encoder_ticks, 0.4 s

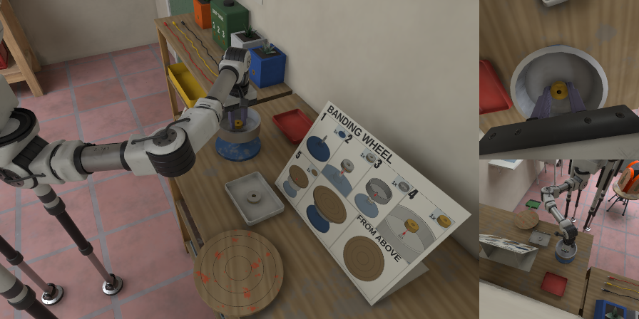R joints 17 98 -85 81 -83 97 -43, 772 240 101, 0 -1 -100, -95 -32 0, 30. Torso joints 569. Base. Camera 680 -591 766, 8 70 -71, 99 -12 0
2237,3164,1079,2973,1104,3147,1553,30,569,0,0,2048

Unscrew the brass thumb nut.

2235,3150,1094,2970,1093,3158,960,0,569,0,0,2048
